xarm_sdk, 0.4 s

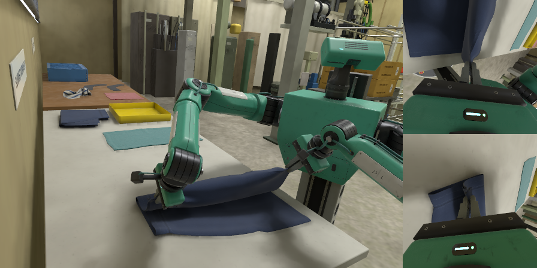R 687 -259 79, -22 -59 -78, -29 -72 63, 5. L 329 -21 150, -24 -58 -78, -29 -72 63, 4. Base. Camera 1154 234 513, -75 -58 -32, -63 77 9
right.set_servo_cartesian([686.8, -258.6, 79.5, 141.1, -0.5, -21.5])
right.set_gripper_position(41)
left.set_servo_cartesian([329.0, -21.5, 150.3, 140.9, 0.3, -21.9])
left.set_gripper_position(32)
base.move(0.0, 0.0, 0.0)

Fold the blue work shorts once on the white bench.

right.set_servo_cartesian([691.2, -248.4, 63.1, 131.1, -0.7, -21.5])
right.set_gripper_position(35)
left.set_servo_cartesian([339.3, 5.6, 108.4, 130.9, 0.0, -21.9])
left.set_gripper_position(15)
base.move(0.0, 0.1, 0.0)
